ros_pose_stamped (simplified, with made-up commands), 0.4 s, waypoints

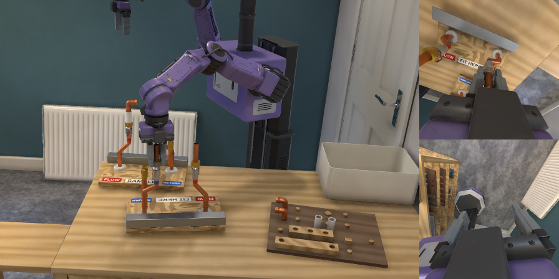R 420 -410 423, 0 0 -100, 0 -100 0, 94. L 601 434 211, 0 0 -100, 98 -17 0, 24. Base. Camera 1100 1671 878, -44 -80 -41, -89 46 4
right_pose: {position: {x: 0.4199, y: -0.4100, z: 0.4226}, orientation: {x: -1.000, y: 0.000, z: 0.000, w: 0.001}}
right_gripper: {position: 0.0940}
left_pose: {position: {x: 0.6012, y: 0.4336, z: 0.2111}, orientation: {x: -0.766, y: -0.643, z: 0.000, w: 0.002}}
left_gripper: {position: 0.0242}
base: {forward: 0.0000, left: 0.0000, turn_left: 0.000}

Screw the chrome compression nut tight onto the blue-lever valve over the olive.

right_pose: {position: {x: 0.4207, y: -0.4092, z: 0.4225}, orientation: {x: -1.000, y: 0.000, z: 0.000, w: 0.000}}
left_pose: {position: {x: 0.6029, y: 0.4335, z: 0.2088}, orientation: {x: -0.990, y: -0.139, z: 0.000, w: 0.002}}
left_gripper: {position: 0.0002}
base: {forward: 0.0000, left: -0.0001, turn_left: 0.000}
